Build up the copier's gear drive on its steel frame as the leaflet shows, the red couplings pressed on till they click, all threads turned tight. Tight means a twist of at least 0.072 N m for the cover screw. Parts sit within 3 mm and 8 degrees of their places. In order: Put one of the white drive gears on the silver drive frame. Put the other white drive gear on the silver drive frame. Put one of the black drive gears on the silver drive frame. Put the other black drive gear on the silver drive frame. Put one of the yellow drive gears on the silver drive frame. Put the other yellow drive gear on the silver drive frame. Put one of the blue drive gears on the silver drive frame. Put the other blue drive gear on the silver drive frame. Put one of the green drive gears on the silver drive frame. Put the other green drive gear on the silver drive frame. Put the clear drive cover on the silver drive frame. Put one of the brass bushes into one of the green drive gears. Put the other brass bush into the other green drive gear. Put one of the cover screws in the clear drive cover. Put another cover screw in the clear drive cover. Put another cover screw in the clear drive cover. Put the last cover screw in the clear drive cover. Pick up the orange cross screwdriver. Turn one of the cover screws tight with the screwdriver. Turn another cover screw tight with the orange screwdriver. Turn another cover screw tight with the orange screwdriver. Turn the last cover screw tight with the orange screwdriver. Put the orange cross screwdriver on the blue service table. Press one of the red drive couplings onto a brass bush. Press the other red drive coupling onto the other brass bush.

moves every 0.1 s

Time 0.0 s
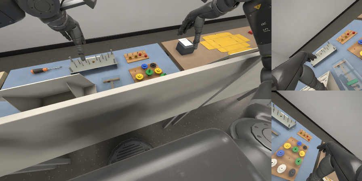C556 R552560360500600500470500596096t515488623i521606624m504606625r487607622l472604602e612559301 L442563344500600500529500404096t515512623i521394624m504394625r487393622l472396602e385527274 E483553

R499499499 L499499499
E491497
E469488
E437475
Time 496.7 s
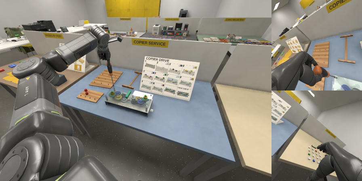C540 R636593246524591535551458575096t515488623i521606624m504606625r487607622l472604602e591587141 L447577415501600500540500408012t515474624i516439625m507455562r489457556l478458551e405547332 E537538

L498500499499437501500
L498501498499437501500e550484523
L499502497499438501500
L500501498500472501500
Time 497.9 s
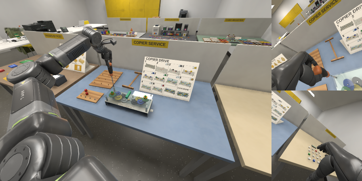C540 R636594247524591535551458575096t515488623i521606624m504606625r487607622l472604602e591587141 L448577415500600499476499403012t515474624i516439625m507455562r489457556l478458551e401550330 E537538

L501498501501523499500
L501497501500502500500
L501497500500490500500
L501497500500481500500e502496500
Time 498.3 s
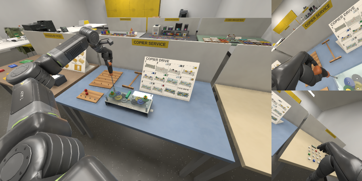C540 R636594247524591535551458575096t515488623i521606624m504606625r487607622l472604602e591587141 L448577415500600500474500403012t515474624i516439625m507455562r489457556l478458551e400550329 E537538

L499499500500471500500
L499499500500460500500
L498500499500448500500
L498501499500440501500e531484519
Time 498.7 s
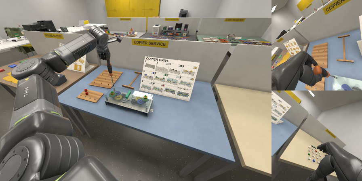C540 R636593247524591535551458575096t515488623i521606624m504606625r487607622l472604602e591587141 L447577415501600500534500406012t515474624i516439625m507455562r489457556l478458551e404547332 E537538

L498501499500438501500
L498500498499436501500
L499501497499436501500
L501502497499460501500
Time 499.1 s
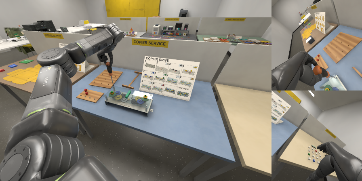C540 R636593246524591535551458575096t515488623i521606624m504606625r487607622l472604602e591587141 L446577414500600500594500465012t515474624i516439625m507455562r489457556l478458551e421541341 E537538

L501502500500505500500e496499499
L500501502499544500500e461505484
L499501501499560500500
L501501501500564500500
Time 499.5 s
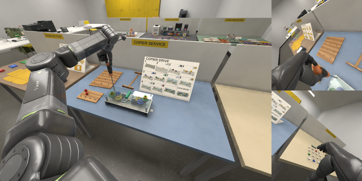C540 R636594247524591535551458575096t515488623i521606624m504606625r487607622l472604602e591587141 L447577415500600500560500420012t515474624i516439625m507455562r489457556l478458551e414544338 E537538

L503501502500565499500
L505501502500562499500
L504501501500559499500
L503501500501552499500
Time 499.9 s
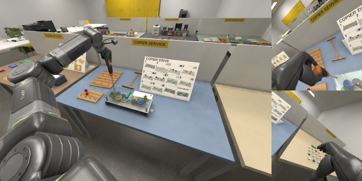C540 R636594247524591535551458575096t515488623i521606624m504606625r487607622l472604602e591587141 L448577415500600499481499402012t515474624i516439625m507455562r489457556l478458551e401549330 E537538

L502500501501532499500
L501500501
L501500500500503500500
L501500500
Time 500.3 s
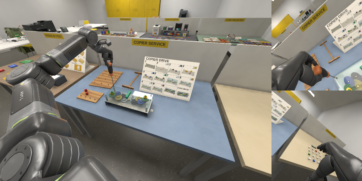C540 R636594247524591535551458575096t515488623i521606624m504606625r487607622l472604602e591587141 L448577415500600500462500407012t515474624i516439625m507455562r489457556l478458551e400550329 E537538

hold
hold
L500499501500498500500
L500498501500496500500e500496499
L501497500500493500500
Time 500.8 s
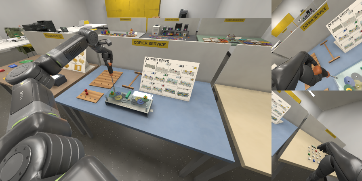C540 R636594247524591535551458575096t515488623i521606624m504606625r487607622l472604602e591587141 L448577415500600500466500406012t515474624i516439625m507455562r489457556l478458551e400550329 E537538

L501497500500488500500
L500499500500479500500
L499499500500469500500
L499499500500457501500
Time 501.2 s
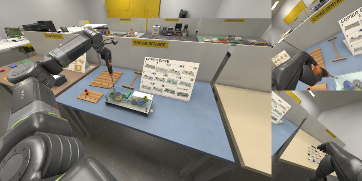C540 R636594247524591535551458575096t515488623i521606624m504606625r487607622l472604602e591587141 L448577415500600500500500400012t515474624i516439625m507455562r489457556l478458551e401549330 E537538

L498500499499446501500e523488515
L498500499500440501500
L498500498500437501500e541481521
L499501498500437501500
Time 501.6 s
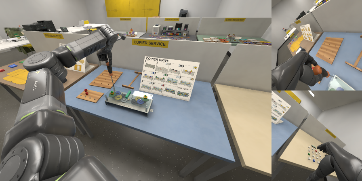C540 R636593246524591535551458575096t515488623i521606624m504606625r487607622l472604602e591587141 L446576414500600500575500433012t515474624i516439625m507455562r489457556l478458551e412543337 E537538

L498501497499438501500
L500502498499468501500
L501502501499515500500
L500501502500549499500
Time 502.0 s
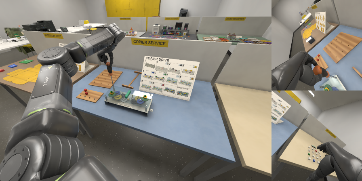C540 R636593246524591535551458575096t515488623i521606624m504606625r487607622l472604602e590587141 L446576414500600500586500449012t515474624i516439625m507455562r489457556l478458551e422541341 E537538

L499501501500561499500e449511477
L501501501500564500500
L504501501500565500500
L505501501500563500500
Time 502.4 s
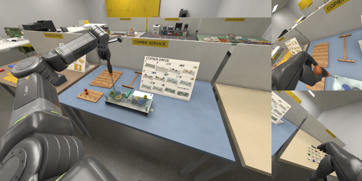C540 R636593246524591535551458575096t515488623i521606624m504606625r487607622l472604602e591587141 L448577415500600500516500401012t515474624i516439625m507455562r489457556l478458551e405546332 E537538

L504501501500559499500
L503500501500548499500
L501498501501525499500
L500497501501504499500
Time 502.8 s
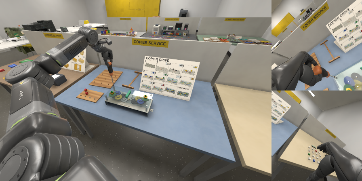C540 R636593246524591535551458575096t515488623i521606624m504606625r487607622l472604602e591587141 L448577415500600500465500406012t515474624i516439625m507455562r489457556l478458551e400549329 E537538

L500497500501491500500
L500497500500482500500
L500499500500472500500e505492503
L499500500500461500500
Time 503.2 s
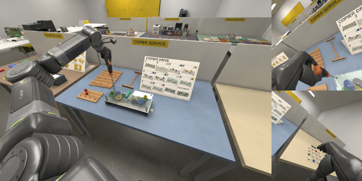C540 R636593246524591535551458575096t515488623i521606624m504606625r487607622l472604602e591587141 L448577415500600500494500400012t515474624i516439625m507455562r489457556l478458551e400549329 E537538

L498500499500449501500
L498501499499440500500
L499500499500436500500
L499501498500436501500e548484524
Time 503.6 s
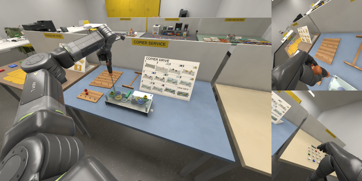C540 R636593246524591535551458575096t515488623i521606624m504606625r487607622l472604602e591587141 L446577415501600501570500428012t515474624i516439625m507455562r489457556l478458551e411544336 E537538

L499501497499437501500
L500501497499456501500
L501502500499500501500
L500501502499540500500
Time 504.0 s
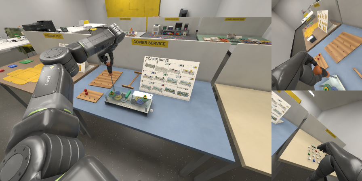C540 R636594246524591535551458575096t515488623i521606624m504606625r487607622l472604602e590587141 L446577414500600500589500455012t515474624i516439625m507455562r489457556l478458551e423541341 E537538

L499501501499559499500e449510477
L501501501500564499500
L503501501500565500500
L504501501500563500500
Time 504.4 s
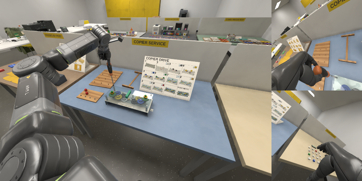C540 R636593246524591535551457575096t515488623i521606624m504606625r487607622l472604602e591587141 L447577415499600499522500402012t515474624i516439625m507455562r489457556l478458551e406546333 E537538

L505501501500559499500
L504501501501553499500
L502499501501532499500
L500497501501510499500
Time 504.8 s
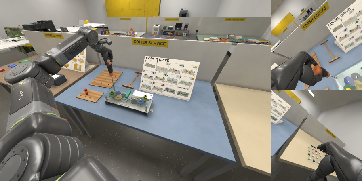C540 R636593246524591535551458575096t515488623i521606624m504606625r487607622l472604602e591587141 L448577415500600500465500406012t515474624i516439625m507455562r489457556l478458551e400549329 E537538

L500497500500494500500
L500497500500485500500e501495500
L500498500500475500500
L499499500500464500500
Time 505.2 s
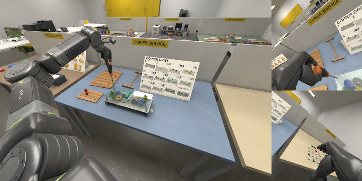C540 R636593247524591535551458575096t515488623i521606624m504606625r487607622l472604602e591587141 L448576415500600500491500400012t515474624i516439625m507455562r489457556l478458551e400548329 E537538

L499501499500452500500
L498501500500443501500
L498500499500438501500e537484522
L499500498499437501500
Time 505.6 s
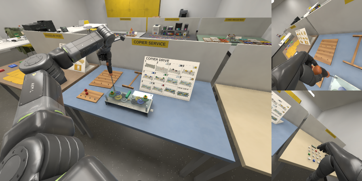C540 R636593246524591535551458575096t515488623i521606624m504606625r487607622l472604602e591587141 L446577415500600500564500423012t515474624i516439625m507455562r489457556l478458551e409544335 E537538

L499501497499436500500e552485523
L500502497500445501500
L500502499500486501500
L501501502499531500500
